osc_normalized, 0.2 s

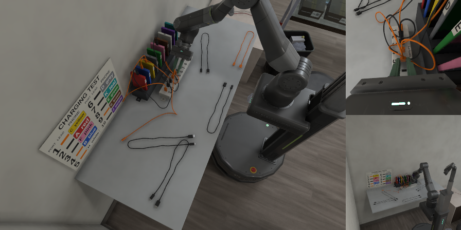R 604 97 53, 0 70 -71, 100 1 1, 16. Base. Camera 289 785 991, 20 -41 -89, -90 -44 0

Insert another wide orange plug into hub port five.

[0.000, 0.000, 0.000, 0.000, 0.000, 0.000, 0.46, 0.000, 0.000, 0.000]
